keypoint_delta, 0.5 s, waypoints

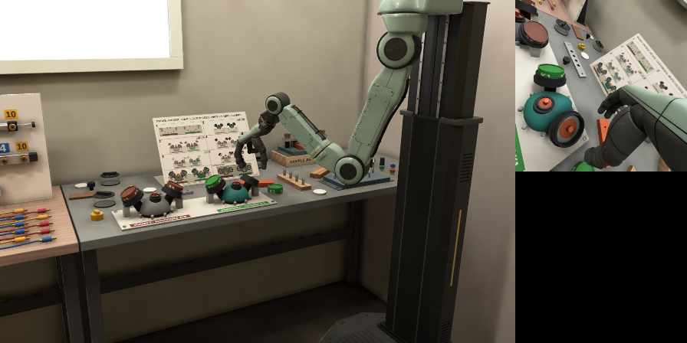R -18 457 1708, 11 99 6, -84 6 53, 76, tips 20 9 148, 31 103 150, 8 104 150, -13 48 79. Base. Camera 568, 0 27 96, 100 0 0

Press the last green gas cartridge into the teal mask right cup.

R600555519475507479472496491t499500500i500500500m500500500r500501499 B500500500
